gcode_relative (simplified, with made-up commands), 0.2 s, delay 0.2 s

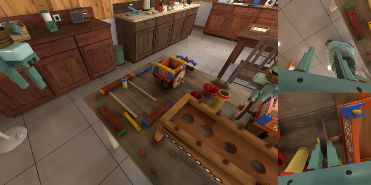R 529 -550 138, 0 0 -100, -72 -69 0, 11. L 432 331 316, 0 1 -100, -1 -100 -1, 44. Base. Head 0 45. Camera 169 0 544, 71 0 -71, 0 -100 0

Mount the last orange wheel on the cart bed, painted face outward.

T1 G91 G1 X-8.9 Y-8.6 Z-0.3 A0.0 B0.0 C0.0 S0.2
